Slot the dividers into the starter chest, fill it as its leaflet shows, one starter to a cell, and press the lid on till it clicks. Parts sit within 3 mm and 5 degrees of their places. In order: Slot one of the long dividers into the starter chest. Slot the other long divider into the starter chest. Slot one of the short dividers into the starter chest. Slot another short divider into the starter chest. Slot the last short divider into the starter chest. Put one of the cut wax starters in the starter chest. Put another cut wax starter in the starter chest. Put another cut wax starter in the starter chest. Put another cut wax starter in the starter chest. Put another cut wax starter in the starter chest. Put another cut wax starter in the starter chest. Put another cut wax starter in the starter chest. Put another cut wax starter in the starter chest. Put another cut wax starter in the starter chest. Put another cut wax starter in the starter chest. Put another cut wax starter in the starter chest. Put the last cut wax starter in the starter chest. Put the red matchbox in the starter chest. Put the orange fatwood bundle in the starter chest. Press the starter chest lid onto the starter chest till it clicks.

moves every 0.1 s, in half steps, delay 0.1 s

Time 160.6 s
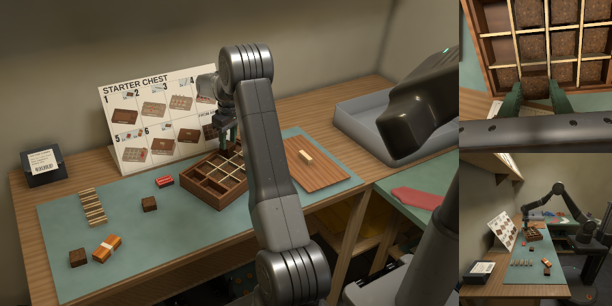C537 R496704532501600500434500425039e504596454

R501506498
R503516499500498500500
R503530499
R501536498
R500530496
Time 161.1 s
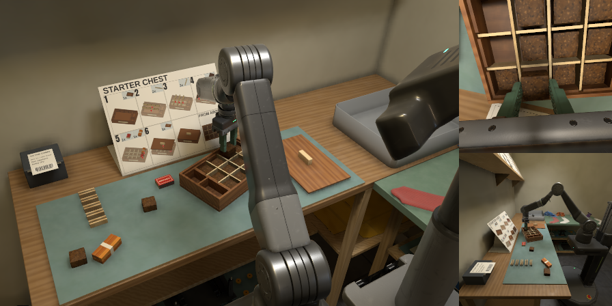C537 R497709532501600499434500425039e503599456

R499518497502500501523
hold
R501500498
hold
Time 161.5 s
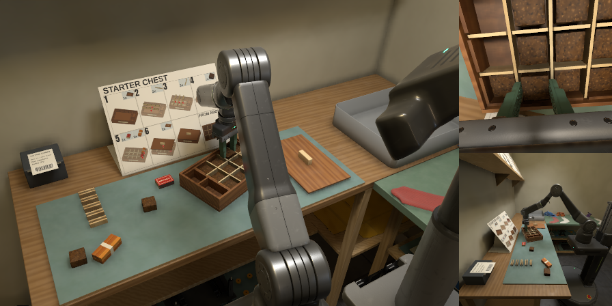C537 R497713532500600500434500425039e503600457

hold
hold
hold
hold
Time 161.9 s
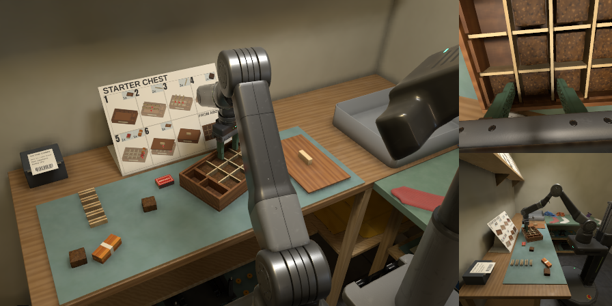C537 R497712532500600500434500425062e503600457

R501486498
R499472497500500500496
R498456495
R493450491
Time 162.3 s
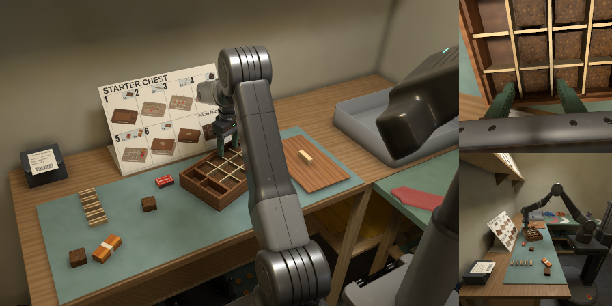C537 R497709532500600500434500425062e504598456

R477462476500504500500
R458478458500508500500
R439490442500512500500
R426496431500514500500
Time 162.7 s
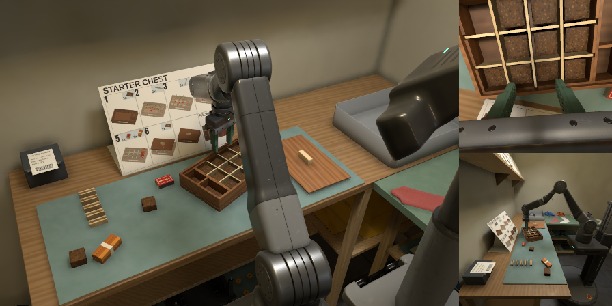C537 R488702524500600500430500428058e500591448

R419502426500518500500
R420504424500520500500
R420506424499522502500
R422508425499524502500
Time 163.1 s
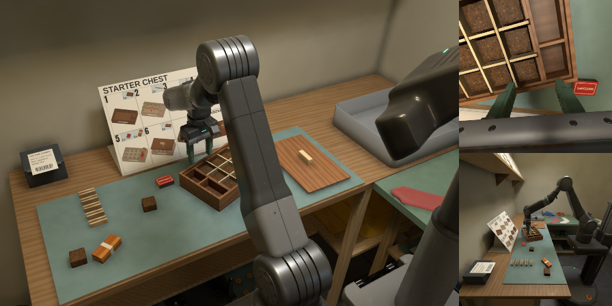C537 R470703508500600500420500440058e492587438

R422508425500524500500
R419510426500522500500
R420512424497520501500
R423512427499520502500
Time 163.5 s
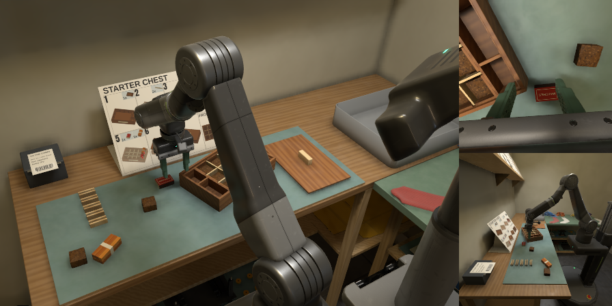C537 R454705494501600500412501453058e486585431

R429512434500518500500
R440512440500514500500
R458508458499510502500
R475504475499506502500
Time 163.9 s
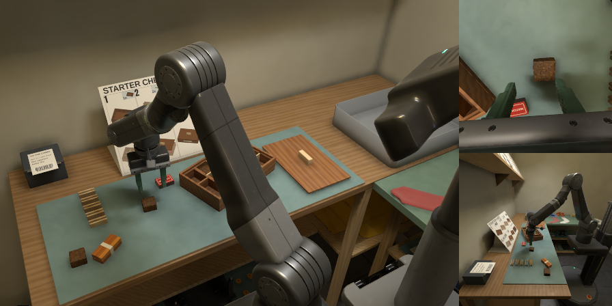C537 R439708480501600500407501464058e478586424

R490502487
hold
hold
hold
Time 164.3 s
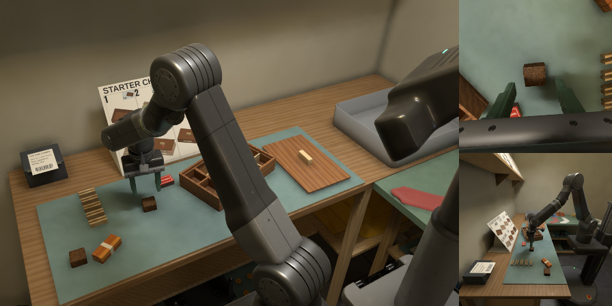C537 R437708478500600500406500466058e476586423

hold
hold
R504498501
hold
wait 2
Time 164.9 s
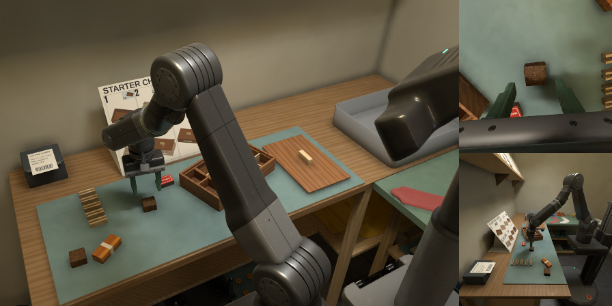C537 R437708478500600500406500466058e476586423

R503510499500502500500
R503524499
R503538499
R503544499
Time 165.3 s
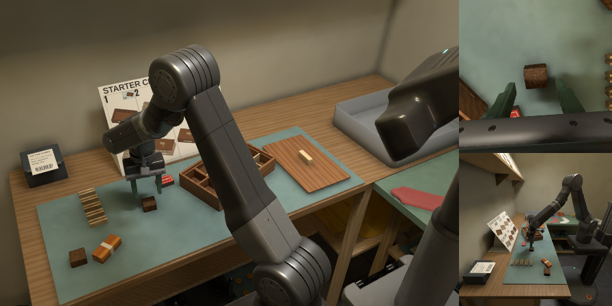C537 R437712478500600500406500467058e475587424

R503536499
R503522499
R503510499
hold
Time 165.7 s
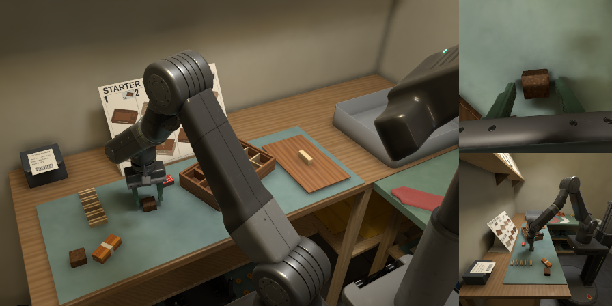C537 R438719478501600500406500467058e472591427

hold
R501498498500502500474
hold
R503498499
hold
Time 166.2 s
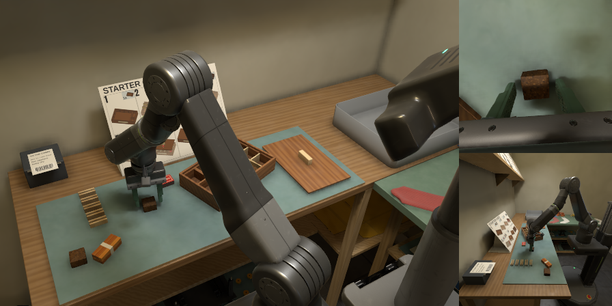C537 R437719478501600500405501468058e472591427

hold
hold
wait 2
R503488499500500500490
R504474501500502500500
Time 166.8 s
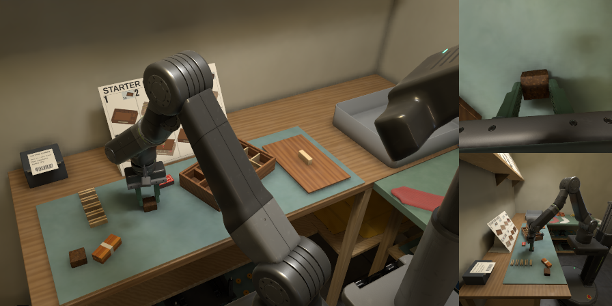C537 R438719478501600500405500467039e472591427

R513454510500508500500
R529440520500514500500
R551438535499518502500
R569448548500522500500
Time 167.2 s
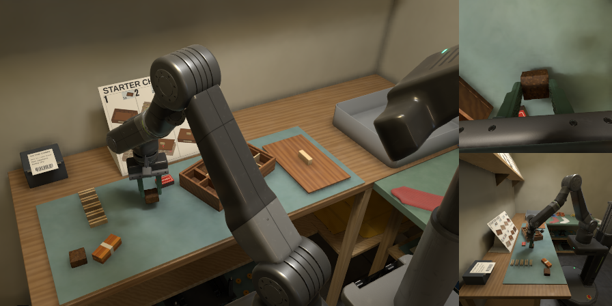C537 R441710480501600500404501473039e477587425

R580462555500526500500
R583474558500530500500
R586482561501532498500
R586488561501534498500
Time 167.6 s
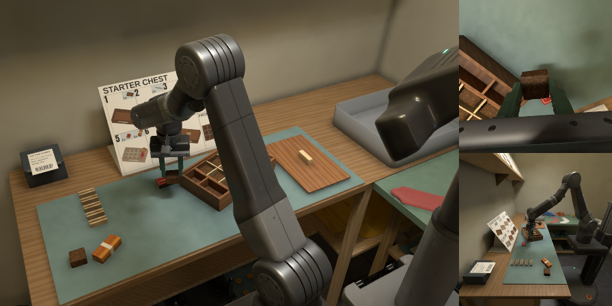C537 R457702492500600499400500492039e488583429

R586492559500536500500
R586494559502536501500
R586498559503534499500
R585502559501534498500
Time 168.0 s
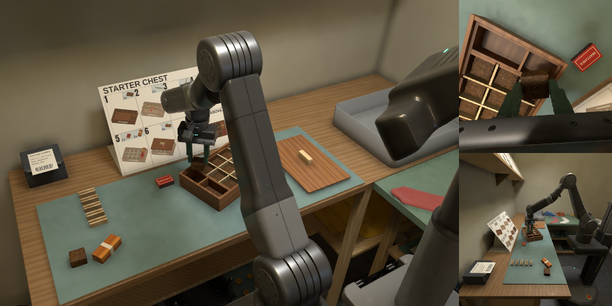C537 R478700507500600500403500522039e498584438

R585504559500536500500
R586504561500534500500
R586506561501530498500
R583508558503528499500
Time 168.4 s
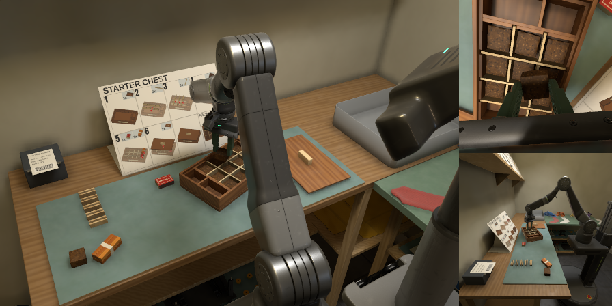C537 R497701521500600499412500547039e506589447

R575510551503526499500
R564508544500522500500
R545506533500518500500
R528504517500514500500
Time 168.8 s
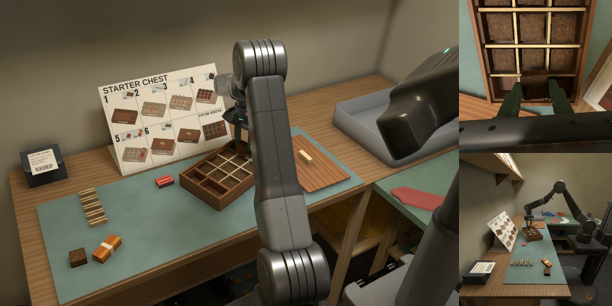C537 R513703532500600499422500562039e513595455

R510500506
R502498501503502499500
hold
R500498496500500500500
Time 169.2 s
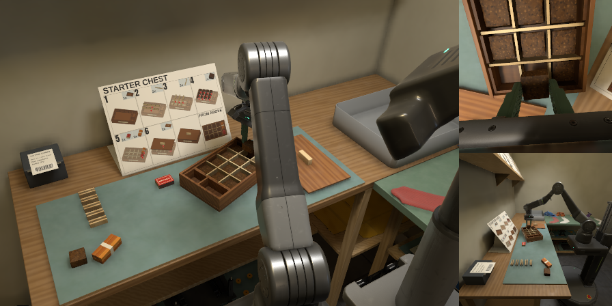C537 R515704534500600500425500566039e513595455

R499498497
R499498497
hold
hold
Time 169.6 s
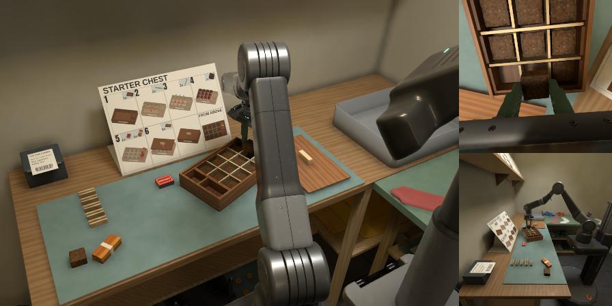C537 R515704534500600500425500566039e513595455

R497498497
hold
R497498497
hold
hold
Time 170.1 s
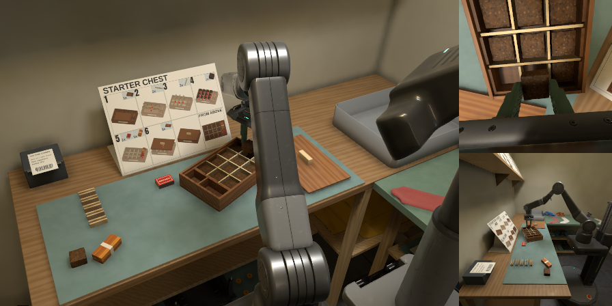C537 R515704534500600500425500566039e513595455

hold
R501506496
R501516496
R501528498
R501534498
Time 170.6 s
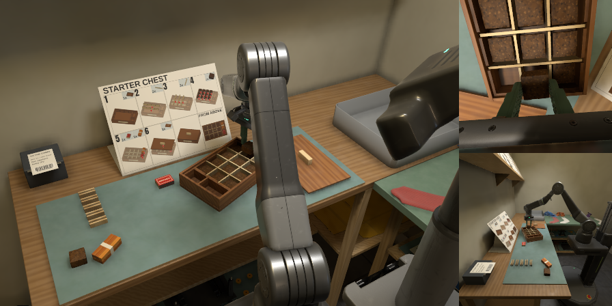C537 R515706533500600500425500566039e513596456

R499528497
R499518497500500500523
R499508497
hold
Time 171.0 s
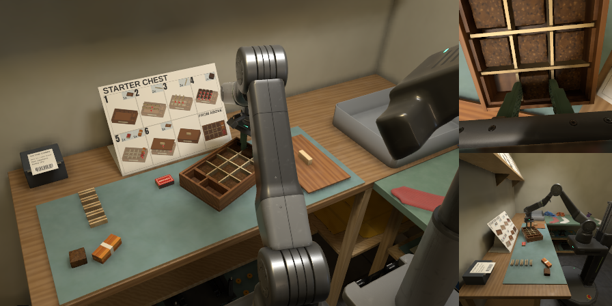C537 R515712534500600500425500566039e513599458

hold
hold
hold
hold
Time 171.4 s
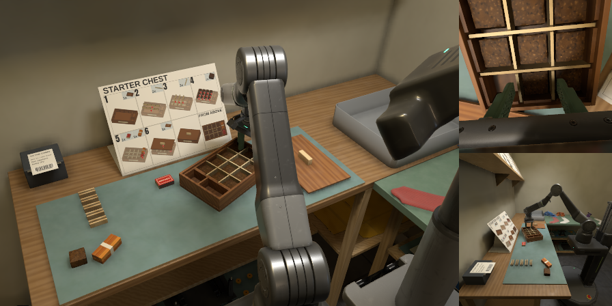C537 R515713533500600500425500566062e513599459

hold
R501486498
R501474498500500500496
R499458497
R494452493
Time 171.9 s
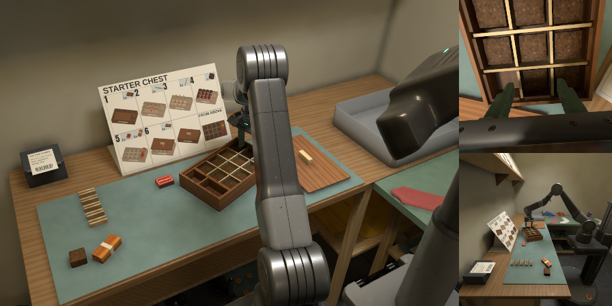C537 R515709534500600500425500566062e513598458

R480462479
R461478461500502500500
R444488446500504500500
R431492435500504500500
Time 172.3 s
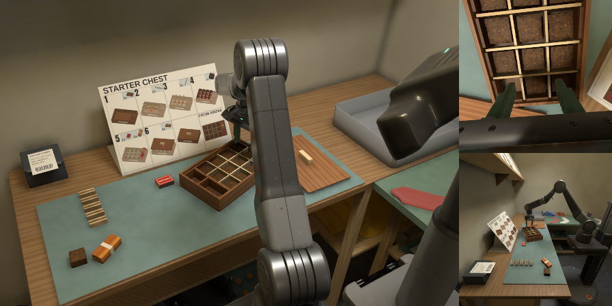C537 R509702528500600500426500567058e511592452

R425496428500504500500
R421498427500506500500
R421498427500508500500
R423498427500508500500
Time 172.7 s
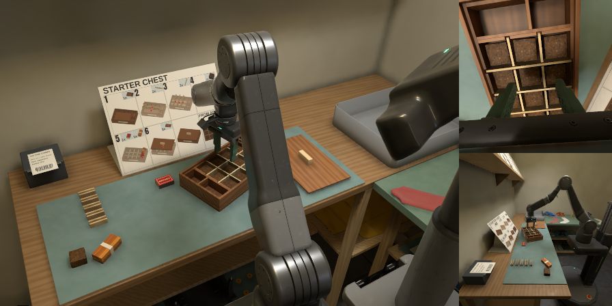C537 R490702511501600500429500571058e502585440

R423500427500508500500
R424502425499510502500
R423502427499510502500
R425502428500510500500
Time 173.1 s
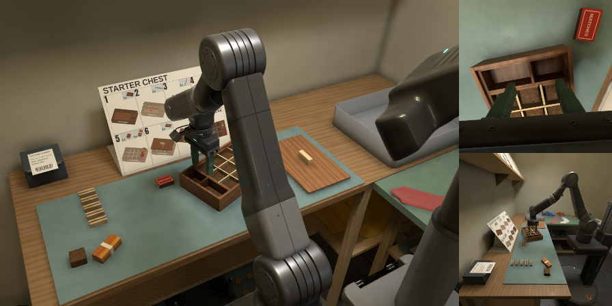C537 R475702497500600500434500575058e497581432

R423502427500510500500
R424502425499510502500
R425504428499510502500
R425504428499512502500
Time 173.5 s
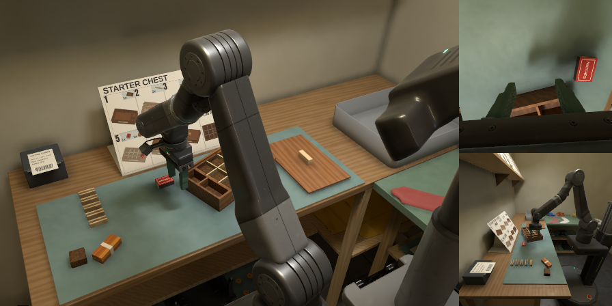C537 R458703481500600500440500580058e489579423

R423504427500512500500
R425504428500510500500
R425504428499510502500
R425504428499510502500
